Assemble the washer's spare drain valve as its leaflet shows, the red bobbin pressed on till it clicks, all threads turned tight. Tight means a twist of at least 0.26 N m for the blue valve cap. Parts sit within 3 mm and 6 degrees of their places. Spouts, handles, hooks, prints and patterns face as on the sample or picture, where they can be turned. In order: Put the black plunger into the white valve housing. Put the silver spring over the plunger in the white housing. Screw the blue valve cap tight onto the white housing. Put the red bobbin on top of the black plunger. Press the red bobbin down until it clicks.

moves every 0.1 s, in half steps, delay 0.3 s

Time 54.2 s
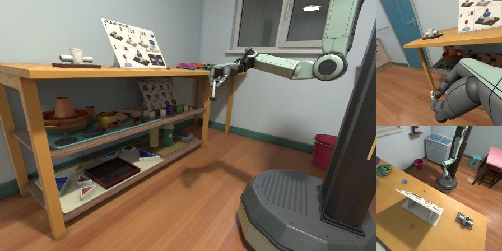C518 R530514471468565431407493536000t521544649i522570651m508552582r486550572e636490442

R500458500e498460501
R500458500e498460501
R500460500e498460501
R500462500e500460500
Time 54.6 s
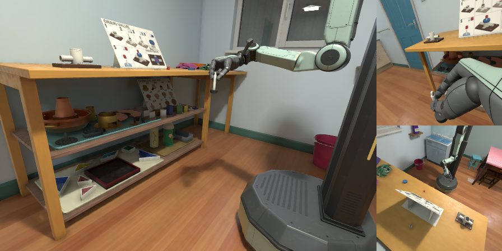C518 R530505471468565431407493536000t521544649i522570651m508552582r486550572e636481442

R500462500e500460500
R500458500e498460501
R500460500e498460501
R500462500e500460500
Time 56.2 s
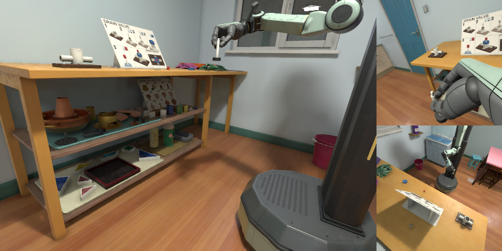C518 R529470472468565431407493536000t521544649i522570651m508552582r486550572e636446442

R500466500e500460500
R500474500e500462500
R500482500e500474500
R500488500e500488500
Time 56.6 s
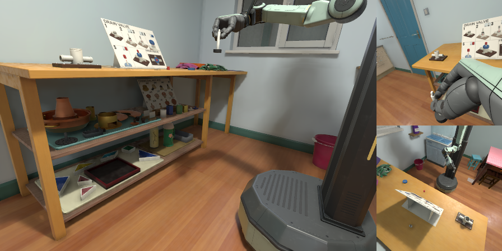C518 R529461472468565431407493536000t521544649i522570651m508552582r486550572e636437442

hold
hold
hold
hold
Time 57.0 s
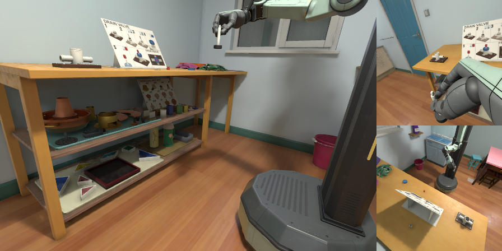C518 R529458472468565431407493536000t521544649i522570651m508552582r486550572e636431442

B500500506
B500500518
B500500532
R499500498 B500500544
R498500496 B500500552
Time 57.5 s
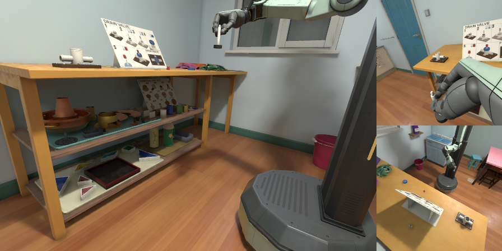C518 R529458470469565430407493535000t521544649i522570651m508552582r486550572e636431441

B500500555
B500500553
B500500548
B500500539
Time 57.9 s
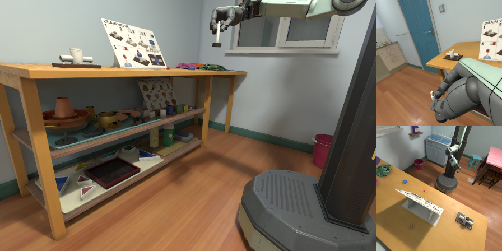C518 R525458453479565427403493522000t521544649i522570651m508552582r486550572e636431440

B500500527
R501498502 B500500513
R502498504 B502500502
B507500499
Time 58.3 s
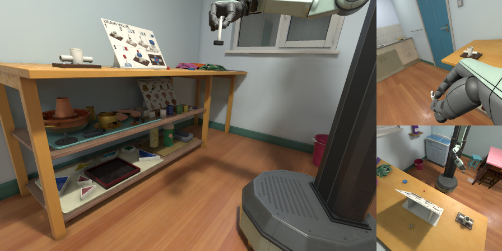C518 R524458436489565425401493509000t521544649i522570651m508552582r486550572e636431438

B513500499
B519500499
B525500499
B531500500
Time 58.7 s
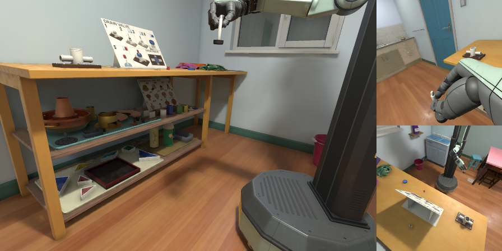C518 R523458436490565425401493508000t521544649i522570651m508552582r486550572e635431438

B536500500
B541500500
B545500500
B549500500
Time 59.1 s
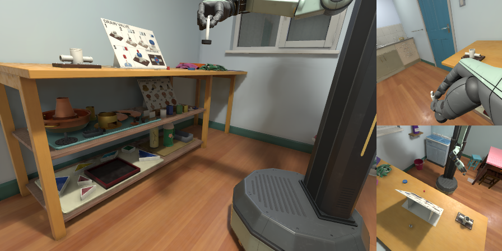C518 R513458438490565425401493508000t521544649i522570651m508552582r486550572e624431441

B553500500
B557500500
B559500500
B561500500
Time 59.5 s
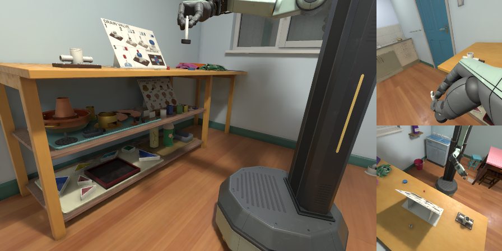C518 R492458444490565425401493508000t521544649i522570651m508552582r486550572e605431446

B563500501
B564500501
B565500500
B565500500
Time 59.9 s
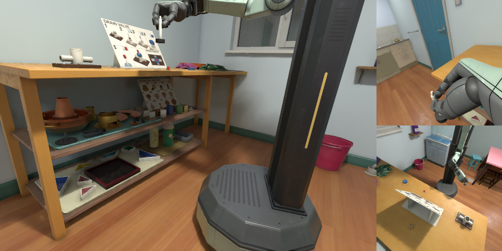C518 R466458450490565425401493508000t521544649i522570651m508552582r486550572e580431452

B564500500
R500500500 B563500500
B562500500
B560500500
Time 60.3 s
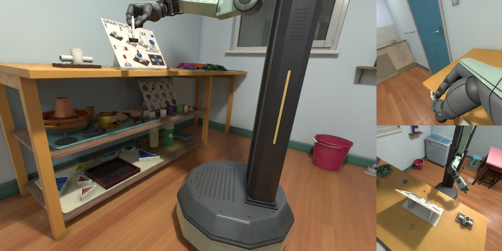C518 R438458457490565425400493508000t521544649i522570651m508552582r486550572e553431459

B557500500
B553500500
B550500500
B546500500
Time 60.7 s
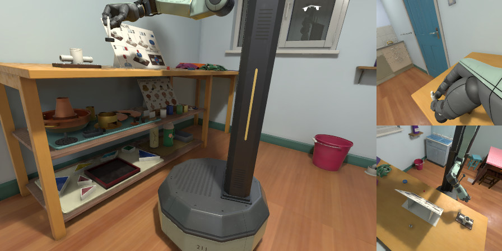C518 R415458463490565425400493507000t521544649i522570651m508552582r486550572e526431466

B541500500
B536500500
B531500500
B526500500
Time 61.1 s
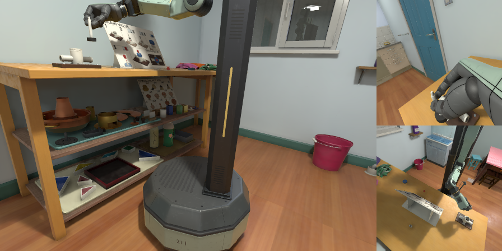C518 R391458469490565425400493507000t521544649i522570651m508552582r486550572e504431471

B520500500
B514500500
B508500500
hold
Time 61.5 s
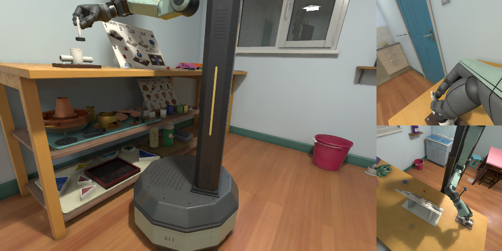C518 R378458472490565424400494507000t521544649i522570651m508552582r486550572e491431475

hold
R495514494495500498500
R488530488490500498500
R489534492
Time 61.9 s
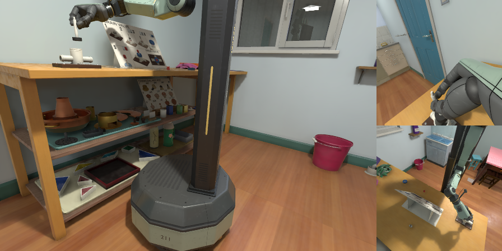C518 R375458473490565424400494507000t521544649i522570651m508552582r486550572e487431476

R496530497499500498500
R500526500
R502526499
R502532499
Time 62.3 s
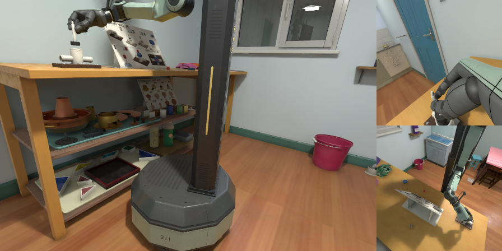C518 R374464471491562422400495507000t521544649i522570651m508552582r486550572e486431477

R500540500
R498540501
R501536502
R501528502
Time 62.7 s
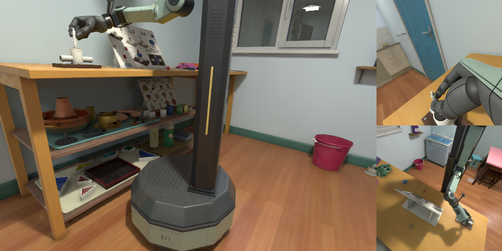C518 R374469471491562422400495507000t520544649i522570651m508552582r486550572e485431477

R500522500
R500516500
R500510500
hold
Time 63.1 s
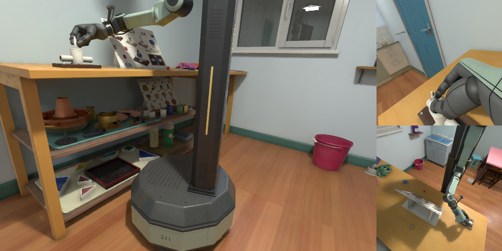C518 R374477471491562422400495507000t520544649i522570651m508552582r486550572e484431477

hold
hold
hold
R498500501t500505499i500496499r500500501
R498502501t500502500i500499500r500500501
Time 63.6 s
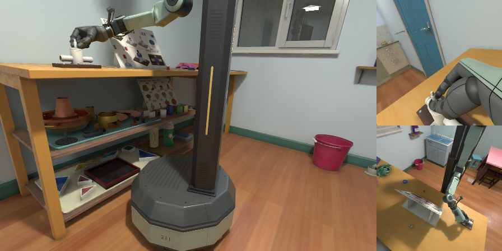C518 R374480471491562422400495507000t520544649i522570651m508552582r486550572e484431478

Rt500499500i500501500r500500499
R500500500r500500499
Rt500499500i500501500
Rt500499500i500501500
